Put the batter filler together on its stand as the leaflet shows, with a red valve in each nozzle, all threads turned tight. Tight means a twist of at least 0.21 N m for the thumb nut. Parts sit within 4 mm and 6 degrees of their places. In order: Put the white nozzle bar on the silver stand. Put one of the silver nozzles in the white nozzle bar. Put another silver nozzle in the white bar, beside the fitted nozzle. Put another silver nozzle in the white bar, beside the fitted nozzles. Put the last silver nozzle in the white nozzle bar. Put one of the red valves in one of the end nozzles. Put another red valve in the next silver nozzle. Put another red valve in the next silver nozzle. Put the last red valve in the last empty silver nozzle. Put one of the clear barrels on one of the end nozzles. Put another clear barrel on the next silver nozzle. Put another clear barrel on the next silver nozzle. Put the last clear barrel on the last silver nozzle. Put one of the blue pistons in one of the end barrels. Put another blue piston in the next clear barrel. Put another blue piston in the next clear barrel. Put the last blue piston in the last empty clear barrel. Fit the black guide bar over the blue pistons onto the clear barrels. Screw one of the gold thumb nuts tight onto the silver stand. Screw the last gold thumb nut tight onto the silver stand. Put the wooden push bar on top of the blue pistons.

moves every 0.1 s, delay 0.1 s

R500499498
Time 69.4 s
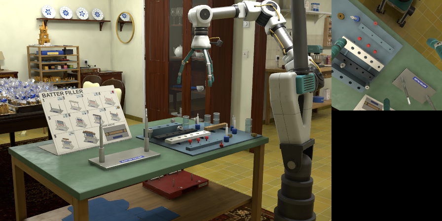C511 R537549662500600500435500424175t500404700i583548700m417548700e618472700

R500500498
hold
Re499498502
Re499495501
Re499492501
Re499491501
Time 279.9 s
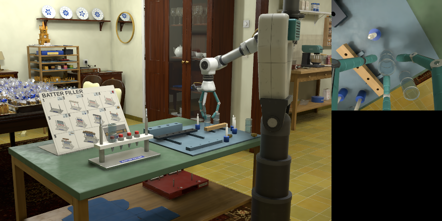C511 R558610765500600500542499591046t500471699i525514699m475515700e622500712

hold
Rt500505500i496498500m504497500
hold
Rt500505500i496498500m504498500
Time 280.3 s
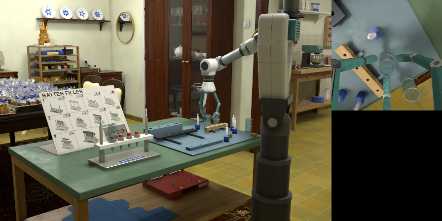C511 R558611765500600501542499591041t500474699i524514699m476513700e622500712

Rt500505500i496498500m505498500
Rt500505500i496498500m505498500
Rt500505500i496498500m504497500
Rt500503499i497498499m503497499
Rt500506498i492495497m509494497
Rt500510496i487492495m514491494
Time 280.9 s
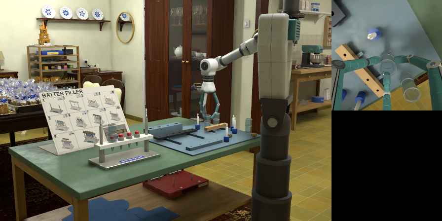C511 R558611765500600501542499591032t500479700i520512700m480512700e622500712

Rt500511496i486492495m515491494
R500497498i487493496m514492495
R500494498
R500488498
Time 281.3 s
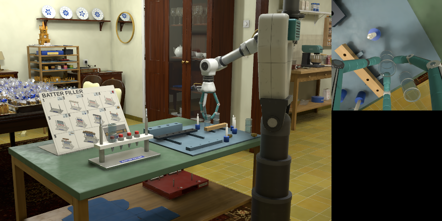C511 R558611765500600501542499591030t500479699i519511699m481511699e622500712

R501479498
R501478498
R501483498
hold
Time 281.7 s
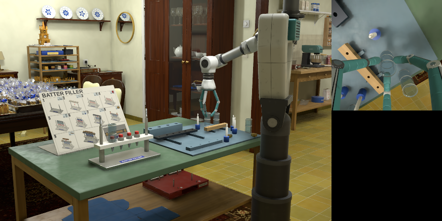C511 R558606765500600501542499591030t500479699i519511699m481512699e623499712

R500495498
hold
Rm513490496
hold
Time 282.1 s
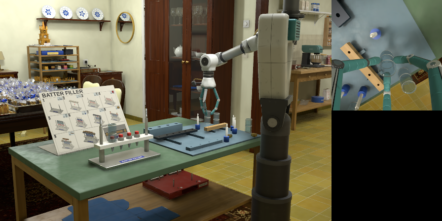C511 R558604765500600501542499591030t500479699i519511699m481512699e624499712

hold
hold
R501498497
hold
Rt500510498m515491495
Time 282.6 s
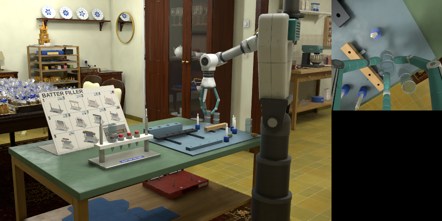C511 R558604765500600501542499591030t500479699i518511699m481511700e624499712

hold
R500498498
hold
hold
R500482498
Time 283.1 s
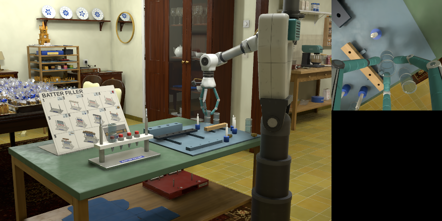C511 R558604765500600501542499591030t500479699i519511699m481511700e624499712

R500467497
R497454493500499500500
R492451488500497500500
R484455479500496500500
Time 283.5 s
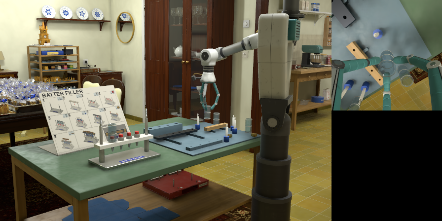C511 R557595764500600501542499591030t500479699i519511699m481511700e626497712

R476462471500495500500
R467473460500495499500
R460482452500494499500
R454489446500494499500e475491502
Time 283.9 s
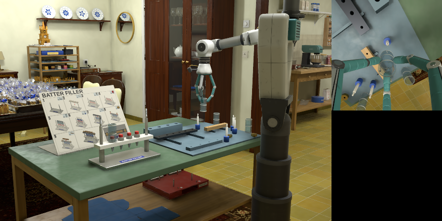C511 R550584755500600501537499593030t500479699i519511699m481511700e627494712

R452492443499494500500e473490502
R452493442499494500500e469490502
R452494442499494500500e467491501
R452494442500494500500
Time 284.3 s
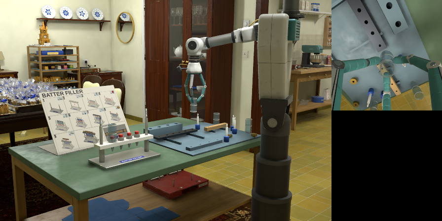C511 R534582738500600501531499595030t500479699i519511699m481511700e619491713

R451494443500494500500
R451494442500494500500
R451494442500494500500
R451494442500494501500
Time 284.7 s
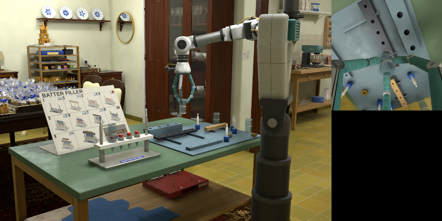C511 R519581721501600501524499597030t500479699i519511699m481511700e607489712

R452494442500494501500e453495492
R452494442500494501500e450493489
R452494442500494500500
R451494442500495500500
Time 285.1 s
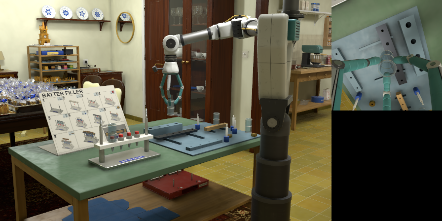C511 R503579703500600501518499598030t500479699i519511699m481511700e591486710

R451495442500495500500
R451494442500494501500
R452494442500494501500
R452494442500494501500
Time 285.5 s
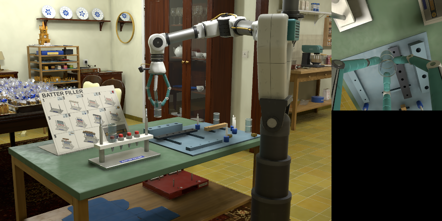C511 R487578685501600501512499599030t500479699i519511699m481511700e574485704

R452495442500494501500e445499467
R451495442500494500500i488491496e448499464
R451494442500494501500
R451494442500494501500
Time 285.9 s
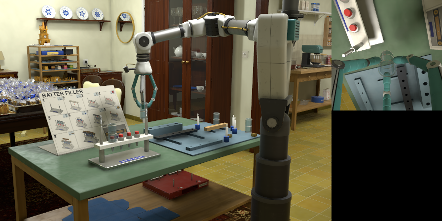C511 R472577668501600501506499600030t500479699i519511699m481511700e556485694

R452494442500494501500
R452494442500494501500i487493496m514490495
R453495442500494501500
R460496443500494500500
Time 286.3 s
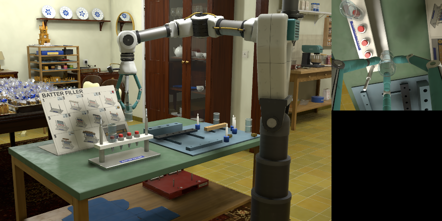C511 R456575650500600501499499600030t500479699i519510699m481511699e541486680

R472498444500495500500
R493503447501495501500
R511508452501496501500
R517516466
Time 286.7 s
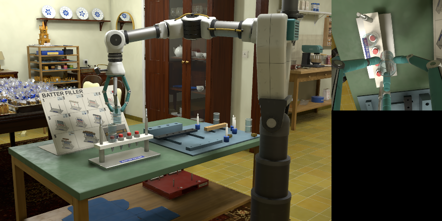C511 R448576633501600501493499600030t500479699i519511699m481511700e530488665

R513519480
R507517492
hold
hold
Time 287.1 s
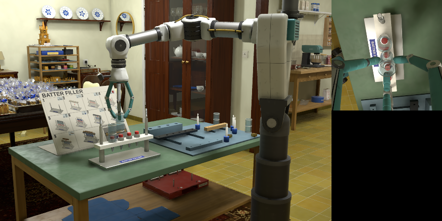C511 R451581626500600502492498600030t500479699i519511699m481511700e529490665

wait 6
R501499499
hold
hold
R501500499
R501502499
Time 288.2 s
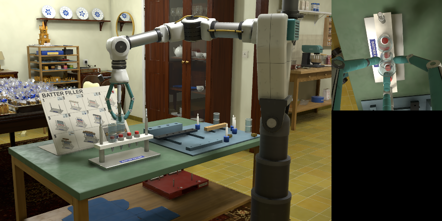C511 R452582626500600502492498600030t500479699i519511699m481511700e529490665

R501504499
R501506499499500499500
R501507499
R501508499i487494496m514489494
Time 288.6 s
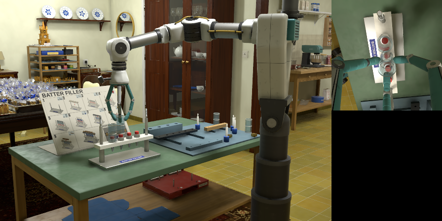C511 R452583627500600501492499600030t500479699i519511699m481511700e529491665

R501508498500500500500
R501508498
R501509498
R501509499
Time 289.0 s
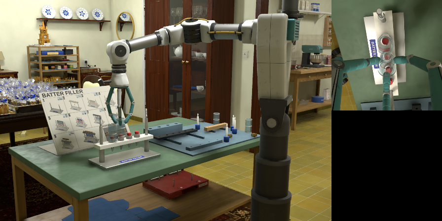C511 R452586626501600501491499600030t500479699i518511699m481511699e529493665

R500509499
R500508499
R500506498
R501503498i488492496m514491495
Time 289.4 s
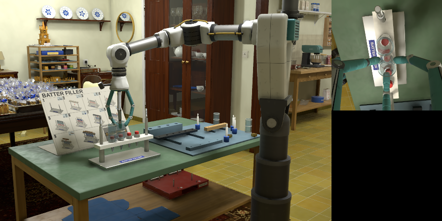C511 R452589627501600501492499600030t500479699i518511699m481511699e529495665

hold
hold
R501499499
hold
Rt500508498i491495497m511493496
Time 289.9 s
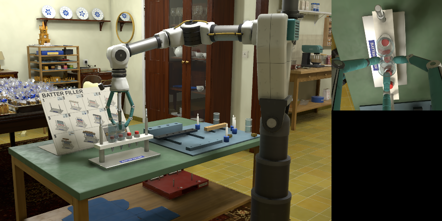C511 R452590627501600501491499600030t500479699i519511699m481511699e529495665

Rt500503499i497498499m504498499
Rt500499500i501500500m499500500
Rt500499500i501501500m499500500
Rt500498500i501501500m498501500
Rt500498500i502501500m498501500
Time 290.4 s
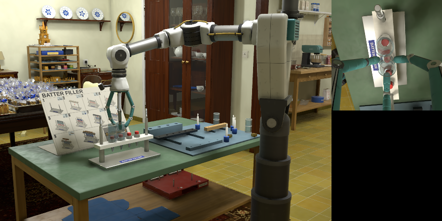C511 R452590627501600501491499600033t500477699i520511699m480512699e529495665

Rt500494500i505503500m495503500
Rm496502500
hold
hold
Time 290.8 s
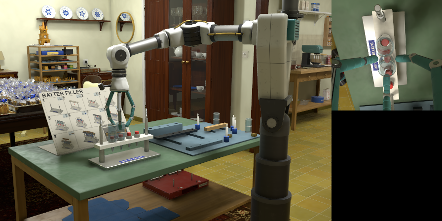C511 R452590627501600501492499600044t500472699i525514699m475514700e529495665

R501497499
R501485498
R500473501
R494465512
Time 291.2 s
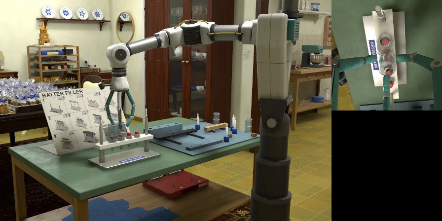C511 R452588627501600501491499600046t500471699i526515699m475515700e529495665

R489465526
R492471539e506488509
R500478545e513488518
R516486550
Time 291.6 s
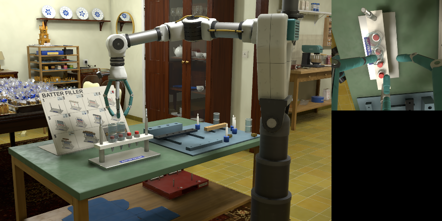C511 R449578635501600501492499600046t500471699i526515699m475515700e530490667

R531494553
R542500555
R549504556
R552506555500500500500
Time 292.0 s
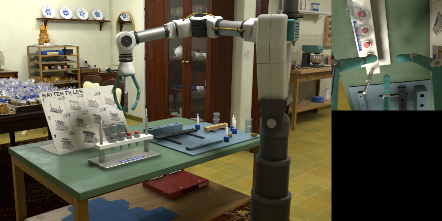C511 R458577652500600501491499600046t500471699i526515699m475515700e539487678

R553506555
R553506555
R553506555
R553507555e556500534
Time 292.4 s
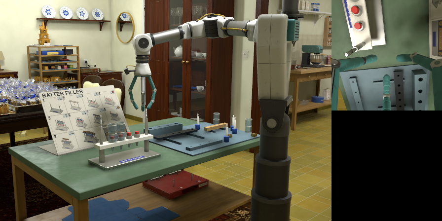C511 R475579670500600501491499600046t500471699i526515699m475515700e556486694

R553507555
R553507555
R554507555
R553506556
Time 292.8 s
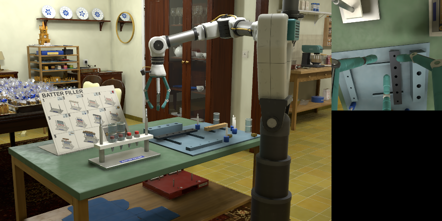C511 R491582688500600501491499600046t500471699i526515699m475515700e574487704

R553506556
R553506555
R553506555e555507511
R553507555e552506508
